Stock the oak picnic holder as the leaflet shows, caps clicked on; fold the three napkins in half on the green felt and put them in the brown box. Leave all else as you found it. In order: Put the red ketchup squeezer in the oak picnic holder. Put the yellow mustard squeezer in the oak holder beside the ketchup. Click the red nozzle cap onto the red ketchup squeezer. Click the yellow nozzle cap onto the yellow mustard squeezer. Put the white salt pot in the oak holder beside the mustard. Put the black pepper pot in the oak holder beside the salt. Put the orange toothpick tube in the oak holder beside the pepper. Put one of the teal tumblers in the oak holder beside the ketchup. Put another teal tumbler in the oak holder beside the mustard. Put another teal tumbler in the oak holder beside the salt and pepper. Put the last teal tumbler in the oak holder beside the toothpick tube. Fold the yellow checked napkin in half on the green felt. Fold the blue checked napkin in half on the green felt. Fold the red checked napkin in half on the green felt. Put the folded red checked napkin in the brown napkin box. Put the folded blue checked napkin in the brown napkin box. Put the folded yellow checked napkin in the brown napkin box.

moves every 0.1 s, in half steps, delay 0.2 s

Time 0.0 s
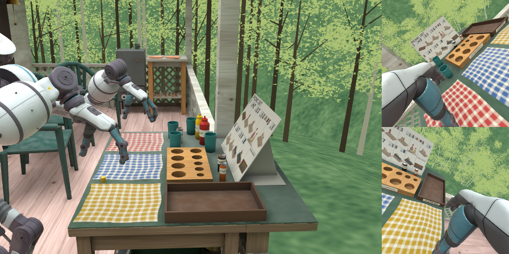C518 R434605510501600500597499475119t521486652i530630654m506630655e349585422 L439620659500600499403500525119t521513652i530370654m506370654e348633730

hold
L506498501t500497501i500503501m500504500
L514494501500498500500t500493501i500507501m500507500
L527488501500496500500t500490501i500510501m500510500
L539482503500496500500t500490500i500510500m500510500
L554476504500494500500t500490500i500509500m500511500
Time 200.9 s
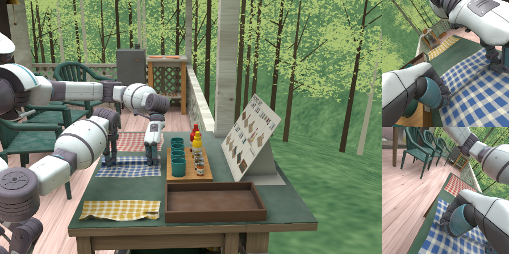C518 R417650596500600500497500600000t520547653i530561655m507560654e384619466 L462650597501600500496501600000t521453654i531437655m506441654e396601712

L500508502
hold
R500506500 L500506500
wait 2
R500508500
hold
R500506500
L502508502
hold
R500508500 L500506500
hold
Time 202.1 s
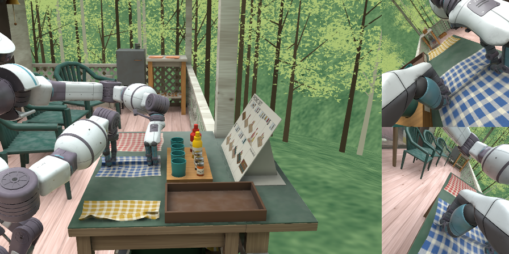C518 R417650596500600500497500600000t520547654i530561654m507560654e384619466 L462650597501600500496501600000t521453654i531437655m506441654e395601712

hold
R500504500 L502502502
R502498500 L502498502
R502490500 L500490500
R500482500 L500480500
R500472500 L500472500
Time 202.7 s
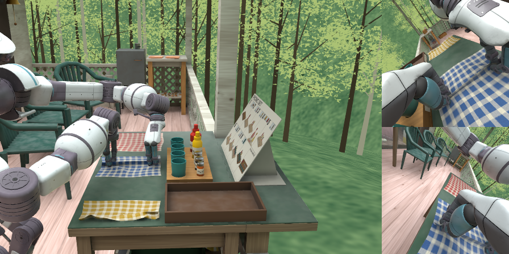C518 R417649596500600500497500600000t520547654i530561654m507560654e384619466 L462649597500600499496501600000t521453654i531437655m506441654e395601712

R502466500500498502500 L500468500500502502500
R502462500 L500462502
R502460498 L500460502
R502458498 L498460500
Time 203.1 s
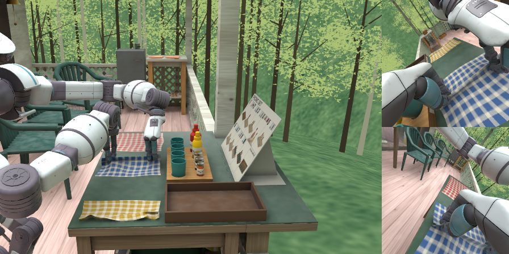C518 R417642596500600500496500600000t520547654i530561654m507560654e386615466 L462642597500600499497501600000t521453654i531437655m506441654e396599712

R502456500e508470501 L500458498e504482499
R502456500 L500458500
R500458498 L500458502
R500460500 L500458500
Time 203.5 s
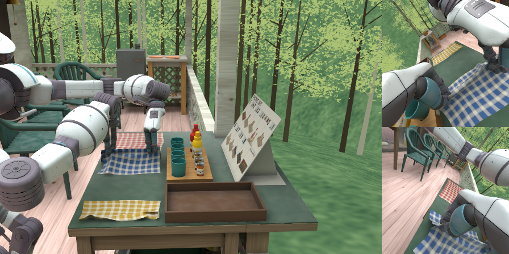C518 R417633596500600500496500600000t520547654i530561654m507560654e388609467 L461633598500600499497501600000t521453654i531437655m506441654e397596711

R502458500 L500460500
R502460500 L500464500
R500466500 L500466500
R500472500 L500472500
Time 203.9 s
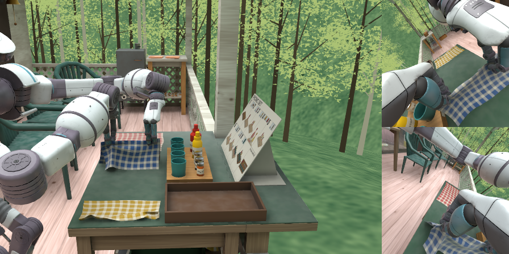C518 R418624596500600500496500600000t520547654i530561654m507560654e389605467 L461624598500600499497501600000t521453654i531437655m506441654e398594711

R500478500 L500478500
R500486500 L500486500
R500492500 L500492500
R502496500
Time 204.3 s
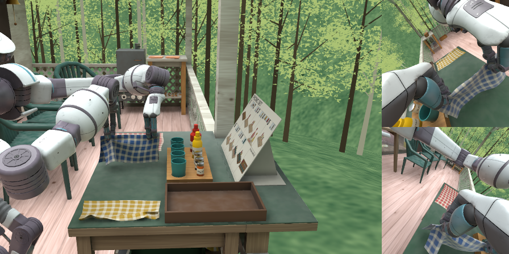C518 R417619596499600500496500600000t520547654i530561654m507560654e390603468 L461619598500600499497501600000t521453654i531437655m506441654e399593710

L502498500
R500500500
L500500500
hold
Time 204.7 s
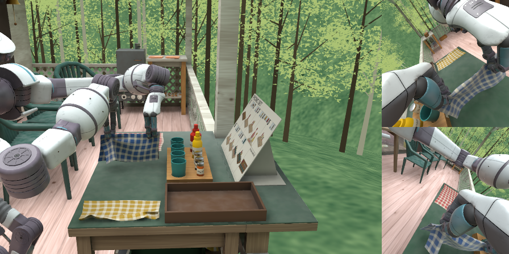C518 R418619596499600500496500600000t520547654i530561654m507560654e390602468 L462619598500600499497500600000t521453654i531437655m506441654e399593710

hold
hold
hold
hold
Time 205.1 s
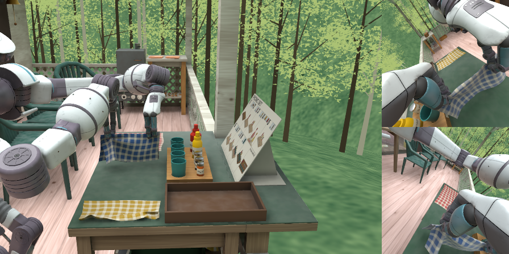C518 R417619596499600500496500600000t520547654i530561654m507560654e390602468 L461619598500600499497500600000t521453654i531437655m506441654e399593710

hold
hold
hold
hold
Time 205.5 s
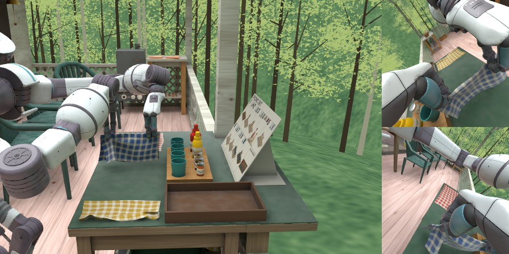C518 R418619595499600500496500600000t520547654i530561654m507560654e390602468 L461619598500600499497500600000t521453654i531437655m506441654e399593710

hold
hold
hold
R500504500 L500504500
R500508498 L500508500e498496502
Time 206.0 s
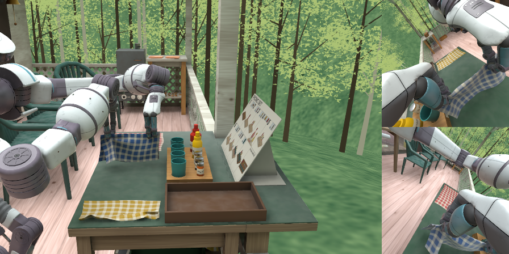C518 R418619595499600500496500600000t520547654i530561654m507560654e390602468 L461619598500600499497500600000t521453654i531437655m506441654e399593710

R500516498e497502494 L502516498e498498502
R499522496 L501520496
R500524488 L502526487
R500524480 L502526479
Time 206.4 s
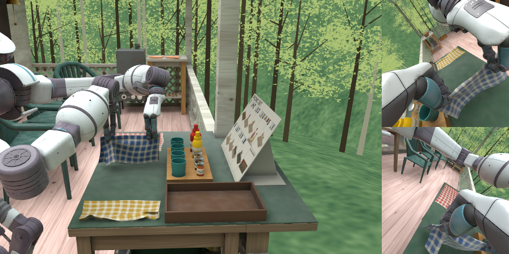C518 R417622595499600500496500600000t520547654i530561654m507560654e389603467 L462622597500600500497500600000t521453654i531437655m506441654e399593710

R501520471 L503520471
R502516467 L502514467
R502512465 L502512465
R502510465 L502512467
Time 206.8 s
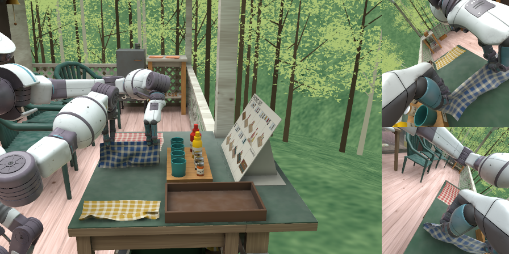C518 R418626589499600500496500600000t520547654i530561654m507560654e386606462 L462626592499600499497500600000t521453654i531437655m506441654e401595707

R502510465 L502512465
R502512465 L504512465
R502514465 L504512465e516502479
R502516467 L502514467e515500481
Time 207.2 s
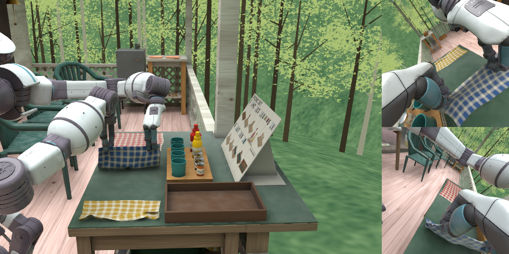C518 R418628582500600500496500600000t520547654i530561654m507560654e381609457 L463629584499600500497500600000t521453654i531437655m506441654e405597702

R503516469 L503516469
R503518469 L503520469
R503520469e479504475 L503520469
R501522471 L501522471
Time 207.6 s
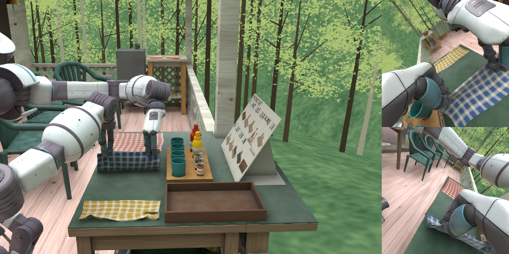C518 R419632575500600500496500600000t520547654i530561654m507560654e377611452 L463632577499600500497500600000t521453654i531437655m506441654e409598697

R501524471 L501522471
R501524473 L501524473
R501526473 L501524473
R501526473 L501524473
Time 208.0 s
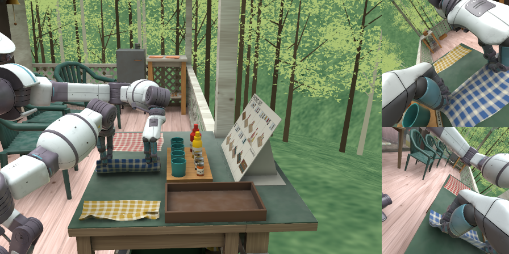C518 R419637569499600500496500600000t520547654i530561654m507560654e373613447 L464637571499600500497500600000t521453654i531437655m506441654e411600693

R501524473 L503526473
R501524471 L503526473
R501524473 L501524473e509508482
R502524475 L502524475500500498500e508502486
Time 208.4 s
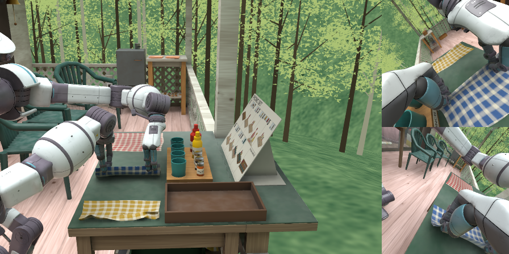C518 R420642563499600500496500600000t520547654i530561654m507560654e368616443 L464643565499600500497500600000t521453654i531437655m506441654e414603689

R502522479 L502520479e506504489
R501520486 L499518486
R501512492 L501512492
R499508496 L501508496
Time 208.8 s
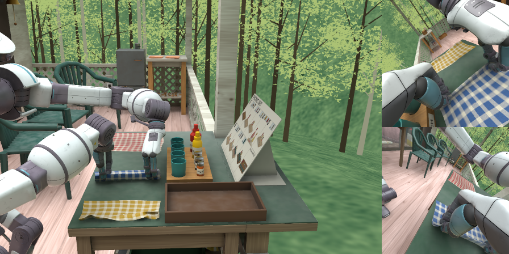C518 R420647558499600500496500600000t520547654i530561654m507560654e364618441 L464647560500600500497500600000t521453654i531437655m506441654e415604686

R500504498 L502504498
L500502500
hold
hold
